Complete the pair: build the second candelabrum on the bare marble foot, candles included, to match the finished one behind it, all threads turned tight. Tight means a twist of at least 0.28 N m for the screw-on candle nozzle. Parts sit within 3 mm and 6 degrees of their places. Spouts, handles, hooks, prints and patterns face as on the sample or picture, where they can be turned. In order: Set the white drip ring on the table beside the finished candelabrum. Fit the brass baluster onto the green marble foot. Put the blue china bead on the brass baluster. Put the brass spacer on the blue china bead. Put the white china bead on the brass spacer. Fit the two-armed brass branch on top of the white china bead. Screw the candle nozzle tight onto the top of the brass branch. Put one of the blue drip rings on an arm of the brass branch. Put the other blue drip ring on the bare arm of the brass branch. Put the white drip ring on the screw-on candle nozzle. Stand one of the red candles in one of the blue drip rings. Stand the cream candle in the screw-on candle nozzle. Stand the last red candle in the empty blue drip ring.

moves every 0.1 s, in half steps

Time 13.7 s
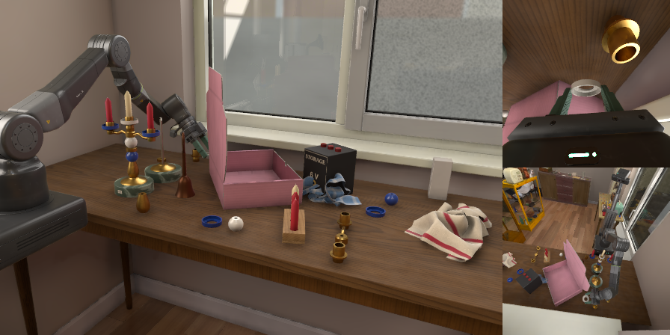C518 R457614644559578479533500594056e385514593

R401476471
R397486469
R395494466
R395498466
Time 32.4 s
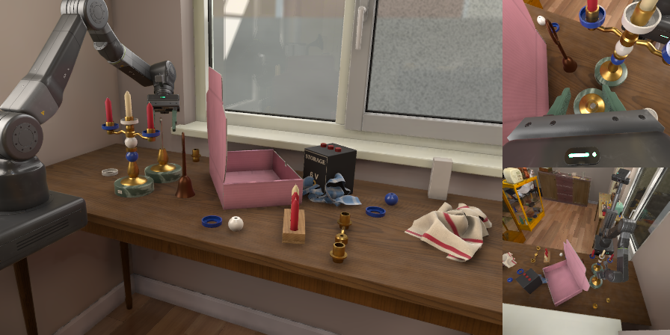C518 R424580605507579439401500490061e377487575

R506426483516534500500
R508426483514534500500
R508426485514532500500
R508426485514532498500
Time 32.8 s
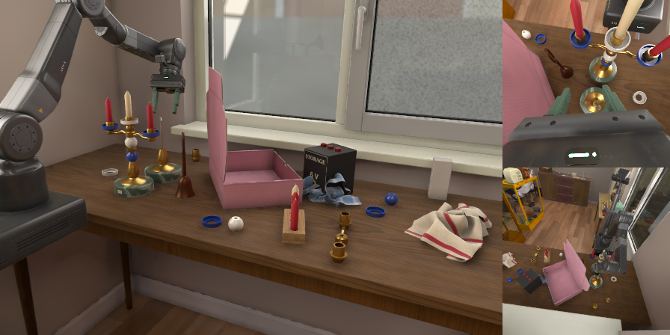C518 R426564602492586449401500515061e379478564

R508426483515532496500
R508426483515532496500
R508428485515534496500
R506428485515534494500
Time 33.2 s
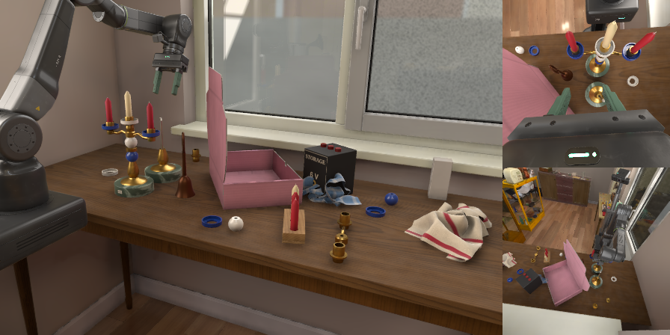C518 R428550599485591461407500537061e378472553

R508428485513532491500
R508428483513532493500
R508430483513534491500
R508432485511532491500
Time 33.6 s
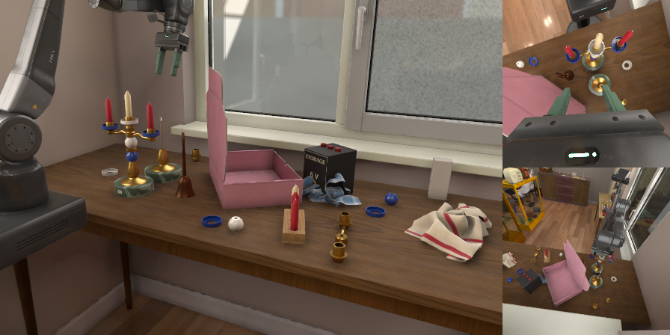C518 R430532595482596477422500562061e376466543

R506434485509530491500
R505442487509528491500
R503458490507520493500
R501474492502512496500
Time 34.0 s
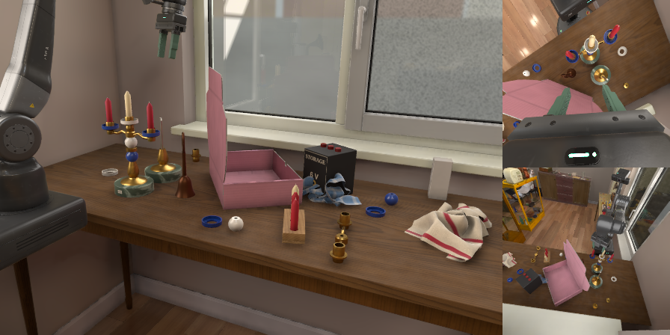C518 R432520593484598487435500576061e373463537

R500488496
hold
hold
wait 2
R496498500
